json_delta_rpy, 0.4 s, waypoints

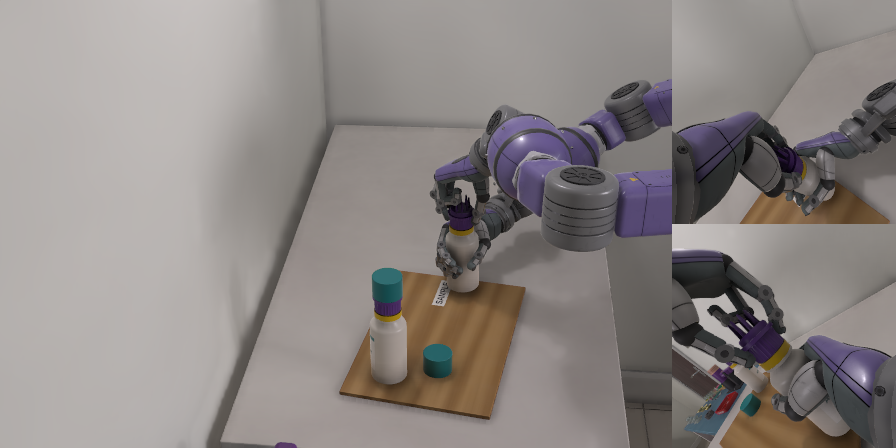R 552 53 81, -16 96 -24, 99 16 0, 12, tips 17 30 122, 21 63 123, 5 51 123, -12 58 118. L 560 19 160, 1 0 -100, -90 44 -1, 31, tips 22 -24 124, 23 -71 125, 5 -69 124, -10 -40 60. Base. Camera 283 1551 1063, 27 -82 -51, -96 -29 -4

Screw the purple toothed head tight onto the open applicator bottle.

{"right": {"position": {"x": 0.3, "y": -0.2, "z": 0.2}, "rotation": {"roll": 0.0, "pitch": -0.1, "yaw": -0.2}, "grip": 0.00, "thumb": {"thumb_x": 1.7, "thumb_y": 26.4, "thumb_z": -9.2}, "index": {"index_x": -0.4, "index_y": -9.0, "index_z": -2.0}, "middle": {"middle_x": 0.0, "middle_y": -4.0, "middle_z": -1.0}, "ring": {"ring_x": 0.2, "ring_y": -2.5, "ring_z": -0.9}}, "left": {"position": {"x": -0.6, "y": -0.1, "z": 0.4}, "rotation": {"roll": -0.1, "pitch": -0.1, "yaw": -3.3}, "grip": 0.17, "thumb": {"thumb_x": -7.4, "thumb_y": -33.3, "thumb_z": -13.0}, "index": {"index_x": -1.8, "index_y": 21.0, "index_z": -6.1}, "middle": {"middle_x": 0.4, "middle_y": 16.0, "middle_z": -6.3}, "ring": {"ring_x": 0.0, "ring_y": -1.0, "ring_z": -2.4}}, "base": {"forward": 0.0, "left": 0.1, "turn_left": 0.0}}
